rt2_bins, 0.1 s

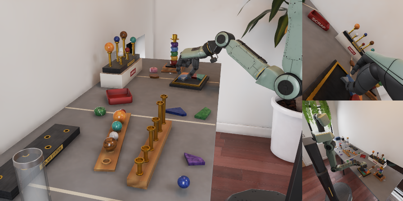R 475 -270 53, 23 -31 -92, 94 -15 29, 17, tips 20 31 149, 21 79 151, 8 53 79, -13 50 70. Base. Camera 431 1057 452, 14 -91 -38, -99 -16 0

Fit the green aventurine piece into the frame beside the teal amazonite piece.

0 128 128 128 128 128 128 227 128 128 128 128 128 128 128 128 130 128 128 130 128 128 128
